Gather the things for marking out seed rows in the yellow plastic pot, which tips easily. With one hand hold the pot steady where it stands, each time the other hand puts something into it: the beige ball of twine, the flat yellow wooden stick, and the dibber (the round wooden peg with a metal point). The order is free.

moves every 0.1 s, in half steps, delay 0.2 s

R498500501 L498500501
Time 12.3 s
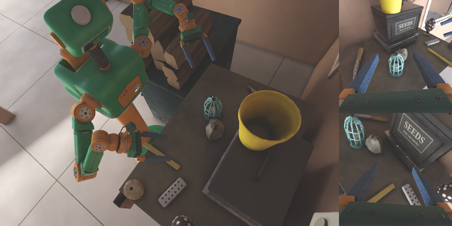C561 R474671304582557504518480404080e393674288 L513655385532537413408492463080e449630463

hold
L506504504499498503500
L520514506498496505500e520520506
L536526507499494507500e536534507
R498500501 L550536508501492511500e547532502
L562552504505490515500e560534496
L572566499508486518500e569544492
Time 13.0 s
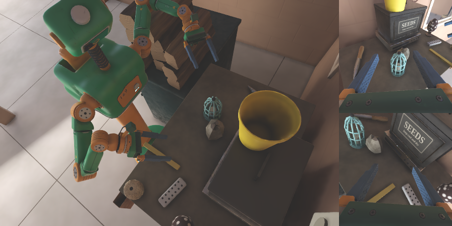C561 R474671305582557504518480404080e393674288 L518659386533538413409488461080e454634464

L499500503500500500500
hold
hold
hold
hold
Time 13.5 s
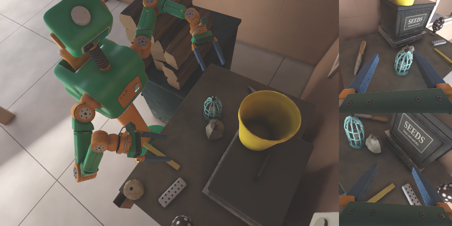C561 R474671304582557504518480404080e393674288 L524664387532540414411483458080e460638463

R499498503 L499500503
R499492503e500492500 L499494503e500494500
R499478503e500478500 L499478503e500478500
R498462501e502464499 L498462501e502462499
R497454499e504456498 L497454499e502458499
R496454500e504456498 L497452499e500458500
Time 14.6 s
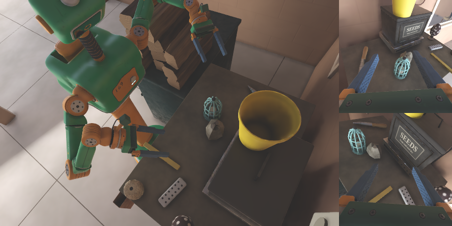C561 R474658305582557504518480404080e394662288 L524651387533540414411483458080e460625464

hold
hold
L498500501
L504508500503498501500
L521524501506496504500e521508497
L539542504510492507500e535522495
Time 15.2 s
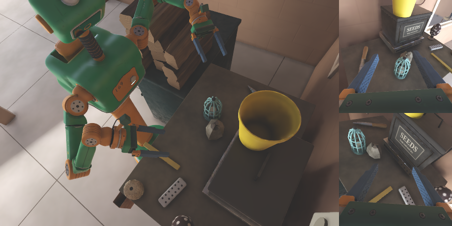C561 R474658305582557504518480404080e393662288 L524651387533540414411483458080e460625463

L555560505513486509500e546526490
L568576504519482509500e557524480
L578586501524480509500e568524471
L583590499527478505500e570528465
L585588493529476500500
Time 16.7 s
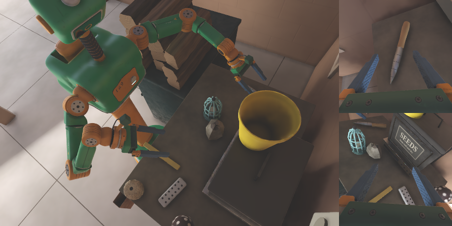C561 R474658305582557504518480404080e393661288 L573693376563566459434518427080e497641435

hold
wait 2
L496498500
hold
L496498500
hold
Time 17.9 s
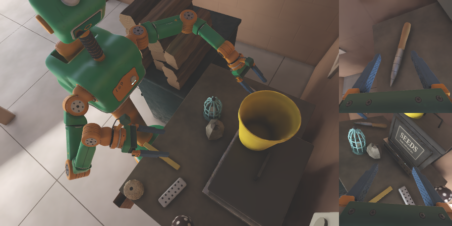C561 R474658305582557504518480404080e393662288 L574695375563566459434519427059e498642433

L519550484500498500500
L518546487
L515538489
L512532492501498497500
L509524496
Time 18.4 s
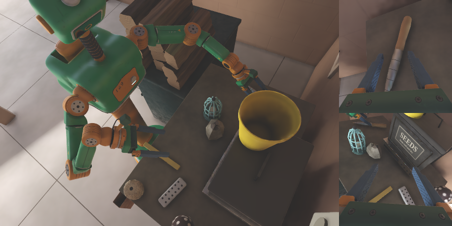C561 R474658305582557504518480404080e393661288 L579708371563566460434518427056e500649422

L505516496
L501508497
hold
L496498502
L496498502500500500460
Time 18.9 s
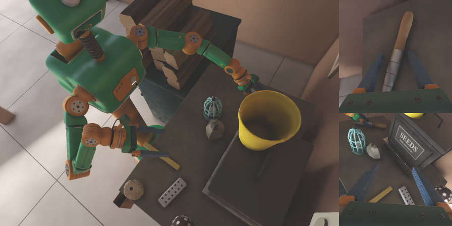C561 R474658305582557504518480404080e393661288 L581713369564566460435519427056e500654414

L496498502500500500460
L496498500500500500460
L496498500500500500470
hold
hold
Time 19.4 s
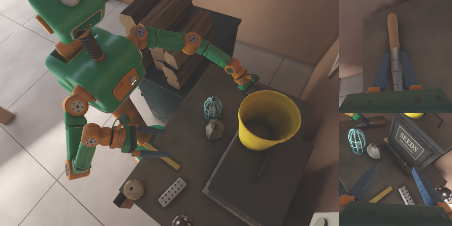C561 R474658305582557504518480404080e393661288 L581713369564566460435519427024e500654413

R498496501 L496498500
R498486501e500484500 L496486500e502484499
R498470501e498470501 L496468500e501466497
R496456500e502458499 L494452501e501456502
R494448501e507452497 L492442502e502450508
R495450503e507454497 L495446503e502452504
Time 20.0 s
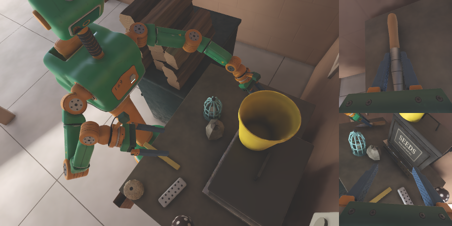C561 R474653305582557504518480404080e394658288 L582709369563566460434519427024e500650413

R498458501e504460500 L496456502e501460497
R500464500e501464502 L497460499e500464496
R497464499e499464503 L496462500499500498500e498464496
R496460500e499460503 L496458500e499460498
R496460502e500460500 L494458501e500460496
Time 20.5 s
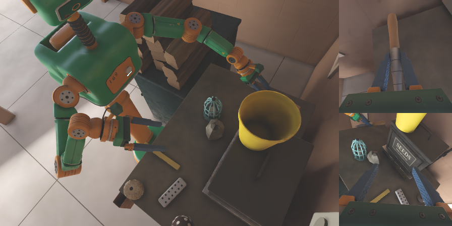C561 R474639304582557504518480404080e394644287 L582695369564566460435519427024e500635415

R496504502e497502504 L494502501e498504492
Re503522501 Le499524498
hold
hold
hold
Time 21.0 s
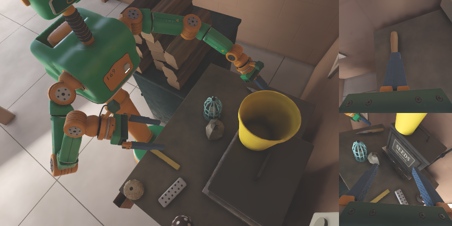C561 R474638305582557504518480404080e394642288 L581693369564565460435519427000e500634414

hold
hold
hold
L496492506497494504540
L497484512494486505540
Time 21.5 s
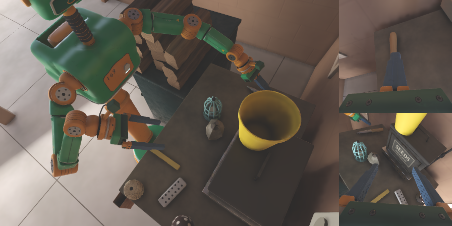C561 R474637305582557504518480404080e394642287 L581693369564566460435519427000e500634415

L497478517491478509540
L496474524487472510526
L496472524487472510500
L497474521487474510500
L499480516490480507500
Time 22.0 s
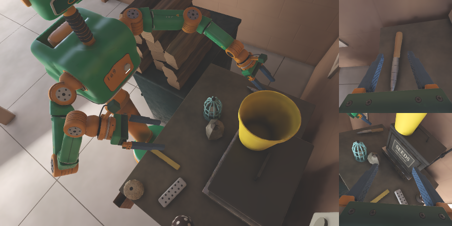C561 R474638305582557504518480404080e394642287 L582688374566567467448509415056e501629419

L498488510494486505500
L495492504
L496496502
hold
hold
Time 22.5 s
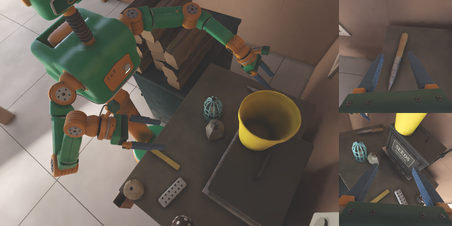C561 R474638305582557504518480404080e394642287 L582684377567568471460500408056e501627422

L496500502
R497508499e503508501 L496508502e501506497
R497522499e503524501 L496520500e501522497
R498536501e501538502 L496536500e501538497
R498548501e495544503 L496548502e499544494
R496548500e495544503 L498546501e501544493
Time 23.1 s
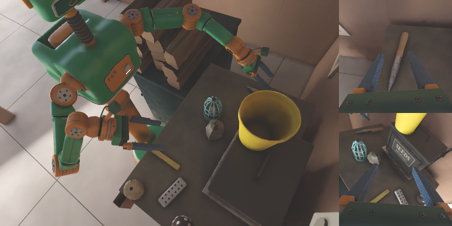C561 R474640304582557504518480404080e394644288 L582687377567568471460500408056e501629422

R496542500e500544500 L497542499e500542496
R496544502e503544501 L496542500e501544497
R498542501e503542501 L496540500e499544498
R498538501e502540499 L496538500e501542497
R496538500e502540499 L496536500e501540497
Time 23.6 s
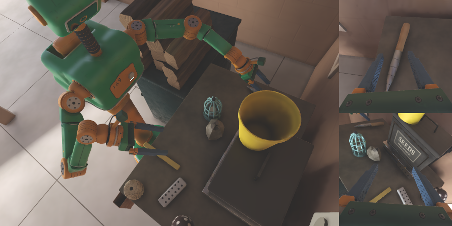C561 R474653305582557504518480404080e393657288 L582700377567568471460500408056e501641421

R496532500e507536497 L496530500e500536500
R498516501e511522495 L496516500e501524502
R498504501
hold
L496498502
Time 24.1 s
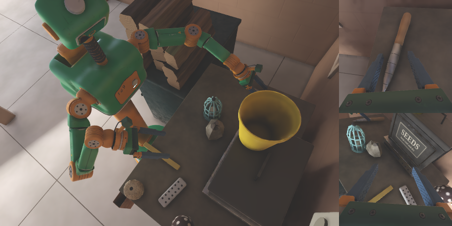C561 R474662304582557504518480404080e394666287 L582708377567568471460501408056e501651422

hold
hold
L501506497
L505516497
L507520497
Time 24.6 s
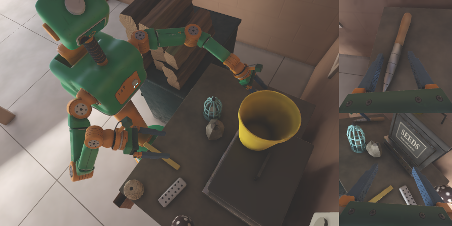C561 R474662304582557504518480404080e394666287 L582708377567568471460500408056e501651422

L509520496
L507518497499498498500
L504512498
L500508500
hold
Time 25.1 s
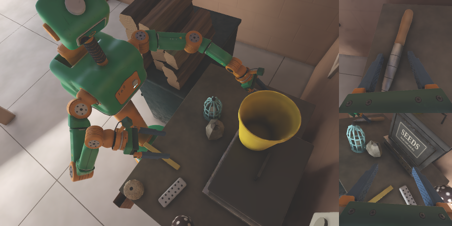C561 R474662304582557504518480404080e394666287 L585714376567568471460500408056e501655415

L496498502
L496498502500500500460
L496498502500500500460
L496498500500500500460
L495500503500500500490
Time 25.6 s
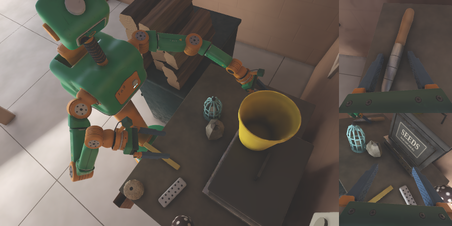C561 R474662304582557504518480404080e394666287 L585715376568568471461500408047e501656414

L496500500500500500490
L496500502500500500490
L496500502500500500490
hold
hold
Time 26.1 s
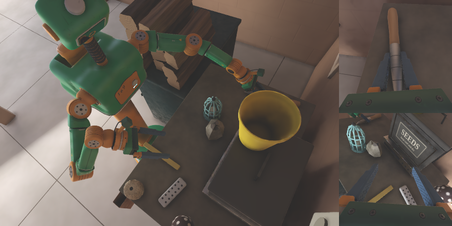C561 R474662304582557504518480404080e394666287 L585715376567568471461500408024e501656413

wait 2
L486488504500502500500
L473478508500506500500
L453470513500514500500
L436468519500522500500
L427474519500526500500
L432482516500528500500
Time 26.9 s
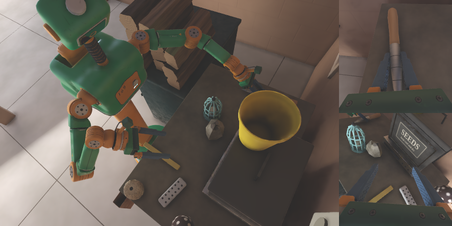C561 R474662304582557504518480404080e394666287 L581711378566568468456501410024e501651424

L448490511498524501500
L463494506498516501500
L478498501500508500500
hold
hold
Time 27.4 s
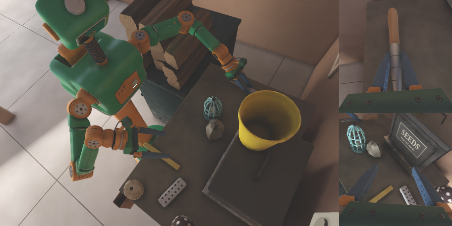C561 R474662305582557504518480404080e394666287 L566707382558568455438500421024e495647440

hold
hold
R496492500e500492500 L497488499e501488497
R496478500e500480500 L497476499e501476497
R497466499e503466501 L496464500e501464497
R498454501e504456498 L496454502e500458500
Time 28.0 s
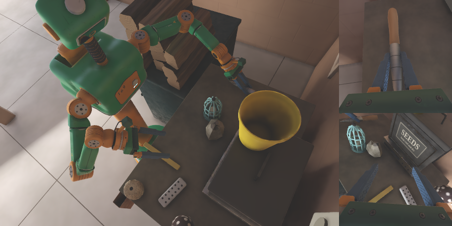C561 R474661305582557504518480404080e394665287 L565706382557568454437500422024e494646440

R496446502e507450497 L496444502e500454500
R496452500e504454498 L497450499e500456500
R497456499e502458499 L497454499e501460497
R497460499e503460501 L497458499e501460497
R496462502e501462502 L497460499499502498500e501460497
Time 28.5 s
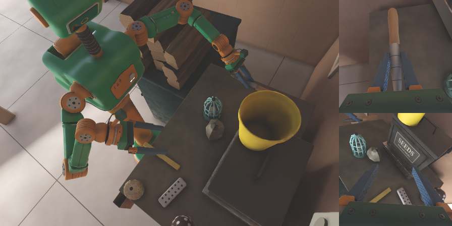C561 R474649305582557504518480404080e395653287 L565694382557568454437500422024e494634441

R496458502e500460500 L497456499e502460499
R496458500e500460500 L496456502e501460497
R496462500e500462500 L496458502e501460497
R496466500e501466502 L497462499e503464496
R497472499e495470504 L497472499e504468494
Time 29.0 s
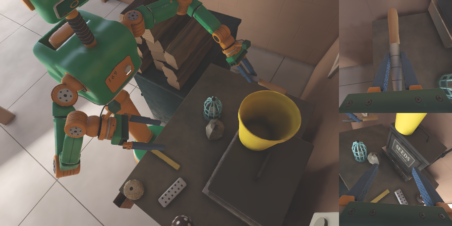C561 R474637305582557504518480404080e395642287 L565683382557568454437500423024e494623441

R497486499e494482505 L496486500e504480494
hold
hold
hold
hold
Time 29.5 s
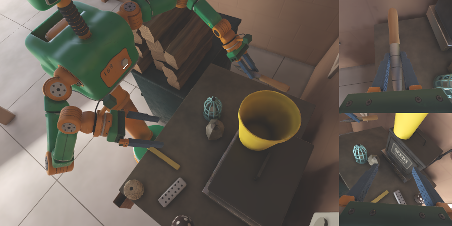C561 R474632305582557504518480404080e394636288 L565677382557568454437500423024e494616440

L492490511502506499500
L486486522506514499500
L478490534509526500500
L473496546511534499500
L469502552512540497500
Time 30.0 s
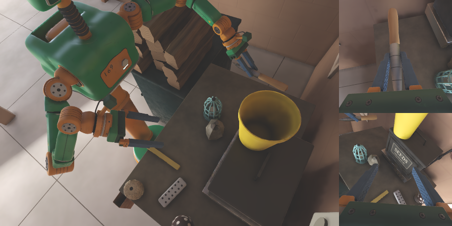C561 R474632304582557504518480404080e394636287 L564676384554569452433502426024e493615442

L464508554514546496500
L460510552514548496500
L460514547514546496500
L457516544511546495500
L453518542511548495500
